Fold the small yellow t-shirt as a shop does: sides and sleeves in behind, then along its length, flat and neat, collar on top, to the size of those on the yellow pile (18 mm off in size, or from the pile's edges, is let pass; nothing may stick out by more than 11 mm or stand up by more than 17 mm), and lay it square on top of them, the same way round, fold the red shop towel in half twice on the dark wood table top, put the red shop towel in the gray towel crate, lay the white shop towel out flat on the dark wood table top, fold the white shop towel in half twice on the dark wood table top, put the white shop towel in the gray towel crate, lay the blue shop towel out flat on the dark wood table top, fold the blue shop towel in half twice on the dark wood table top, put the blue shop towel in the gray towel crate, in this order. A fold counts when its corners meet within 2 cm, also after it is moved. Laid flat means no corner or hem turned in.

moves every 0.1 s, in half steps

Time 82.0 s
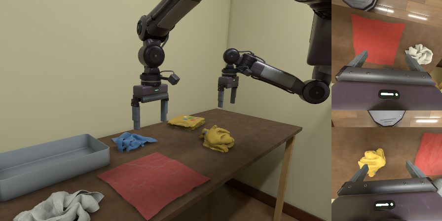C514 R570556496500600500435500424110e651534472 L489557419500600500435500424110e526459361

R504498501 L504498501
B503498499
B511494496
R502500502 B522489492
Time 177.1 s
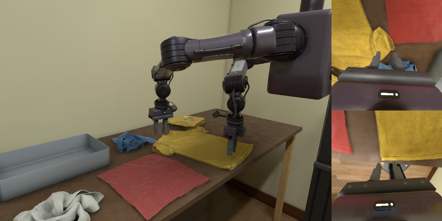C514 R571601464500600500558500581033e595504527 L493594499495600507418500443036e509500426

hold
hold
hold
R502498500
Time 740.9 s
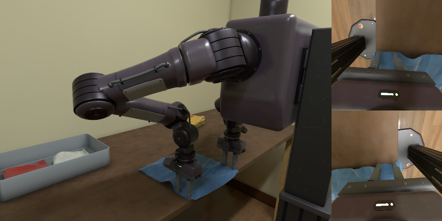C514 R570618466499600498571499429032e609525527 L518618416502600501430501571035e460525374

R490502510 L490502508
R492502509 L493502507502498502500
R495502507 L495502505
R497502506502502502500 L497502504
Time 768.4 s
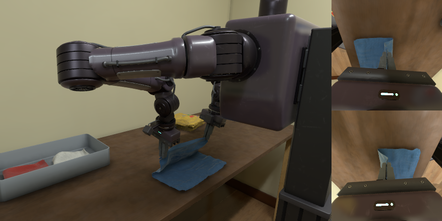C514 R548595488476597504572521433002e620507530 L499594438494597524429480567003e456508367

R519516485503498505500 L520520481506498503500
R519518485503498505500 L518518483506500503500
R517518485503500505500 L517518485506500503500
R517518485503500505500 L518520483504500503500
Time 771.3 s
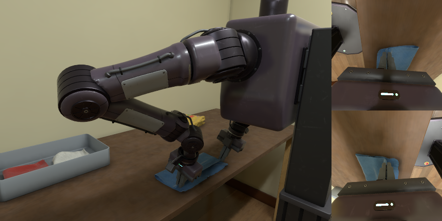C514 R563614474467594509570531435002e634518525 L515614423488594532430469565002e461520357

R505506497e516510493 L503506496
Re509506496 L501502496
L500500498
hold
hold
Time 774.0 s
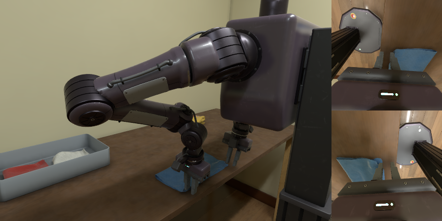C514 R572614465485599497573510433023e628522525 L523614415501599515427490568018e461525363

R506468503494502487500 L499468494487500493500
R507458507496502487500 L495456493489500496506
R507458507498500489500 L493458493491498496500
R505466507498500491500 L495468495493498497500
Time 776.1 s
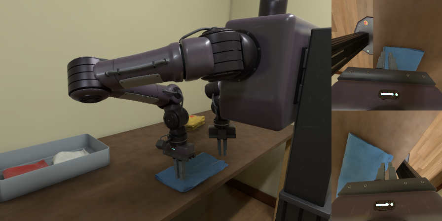C514 R563607471510599496598489484003e597511529 L515606421510599495428511569009e457516376

R495506503501470494500 L497508506494500497500e499492516
R496508501501470494495 L497508504494500497491
R498510500501472494500 L498508500494500499500
R502510500501476496500 L500510498496500499500
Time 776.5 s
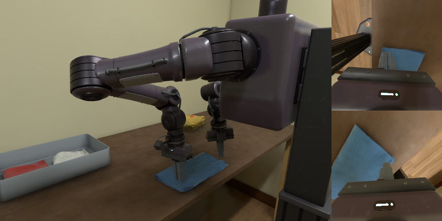C514 R562609472515599499599485506000e589510528 L514608422512599491428515568000e457515379

R502514500500486498500 L502516498
R502520500 L502520498
R502520498 L502518498
R502514498 L502514500
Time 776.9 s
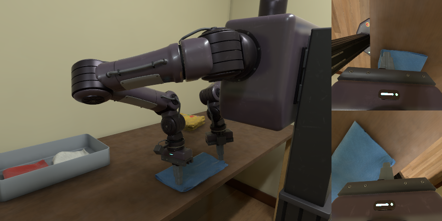C514 R563613472516599500598484510000e588512527 L514612422512599491428515568000e458517380

R500508500
L500502498
hold
R502498498500498500500
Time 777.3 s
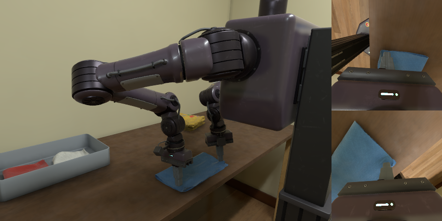C514 R562613472516599500598484510000e588513527 L514613422512599491428515568000e458518380

hold
hold
R502504498 L502504500
R502510498 L502510500
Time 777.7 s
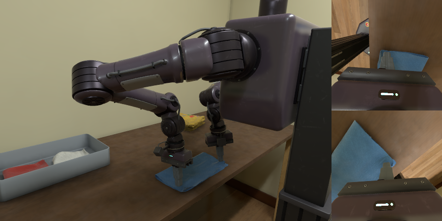C514 R562614472516599500598484510000e587513527 L514613422512599491428515568000e458518380

R502514498 L502514498
R500514498 L502514498
R500512500 L502512498
R502510500 L500512498
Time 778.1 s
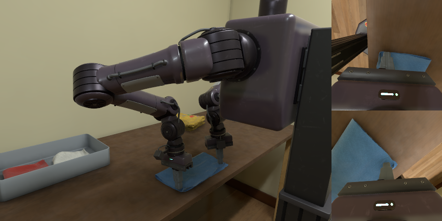C514 R562617472516599500598484510000e587515526 L514617422512599491428515568000e458520380

R502506498
hold
hold
R502500498500500502510 L502500498500500500510
R506498499500500502512 L505500497500500500513
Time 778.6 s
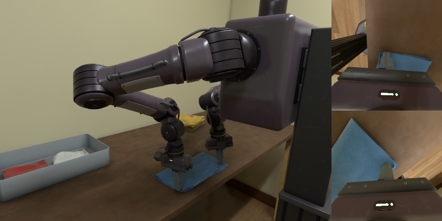C514 R562618472515599500598485510000e587515526 L514618422512599491428515568000e458520380

R508498500 L507498495502500502500
R510498500500500502520 L509498494502500502521
R510498500499500504500 L510498492502500502500
R510498500501500504514 L508498491502500502516
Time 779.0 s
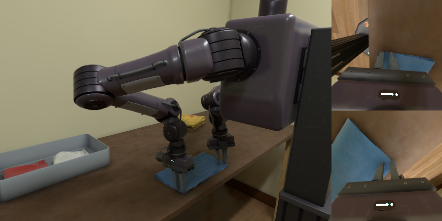C514 R564617472514599500599487510020e590515527 L515617421511599492428514568021e458521380

R510500502 L505498495502500502500
R506500499500500502500 L505500497502500502500
hold
L502498498
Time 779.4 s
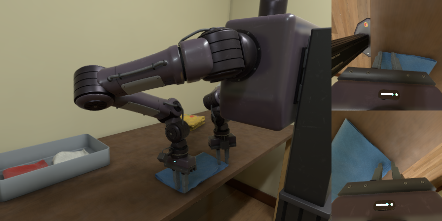C514 R565617472512599500599488510025e592515527 L516617420510599493428512568025e459521380

hold
hold
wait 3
R502500500498500508500 L500502498505500505500
R502502500499500514500e533492510 L502504498510500510500
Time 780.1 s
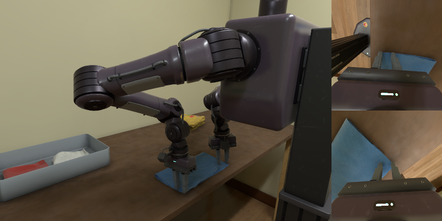C514 R565618472510600499599490511025e594515528 L516618420508599494428510568025e459521379

R504504499499500516500 L504502499512500512500
R502502498499500516500 L502502498512500512500
R502500498498500510500
R502502500499500504500
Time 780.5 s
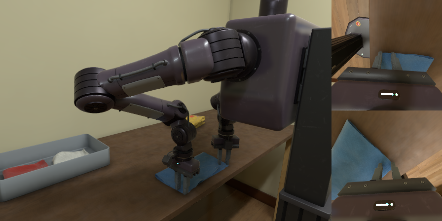C514 R566618472500600498599501510025e601514529 L516618420500600502427499569025e459523379

R500500498
R500500498
hold
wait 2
R500502498 L502502498
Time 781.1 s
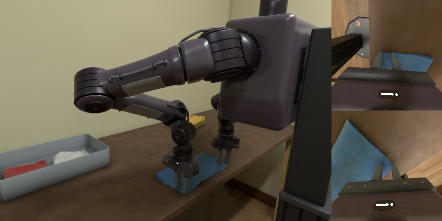C514 R565618472499600498599501511025e601514529 L516618420501600502427499569025e459522379

R500504498 L502504498
L500506498
hold
L502504498500500500500
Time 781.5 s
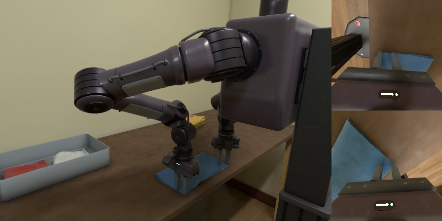C514 R565618472499600499599501511025e601514529 L516618420500600502427499569025e459523379

R500504500
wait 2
R500502498 L500502498
R500498498 L500498498
R502490500 L502490498
R502480500500500500504 L502480498500500500504
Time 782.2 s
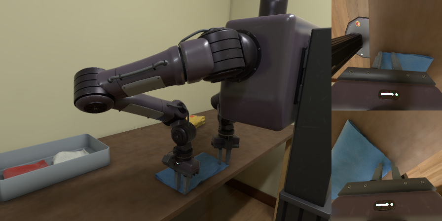C514 R565617472499600498599501510025e602514529 L516617420500600502427499569025e459522379

R502472498 L502470498
R502466498500500500508 L500464498500500500508
R502458498 L498458498
R502452500500500500503 L499454496500500500510e494464509
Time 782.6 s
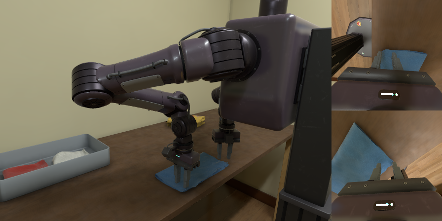C514 R566610472499600498599501510033e603510530 L516610420501600502427499569033e458519379

R504458503 L501458496e493454517
R504468503 L501468496e495454517
R502482500 L500482498
R500494498
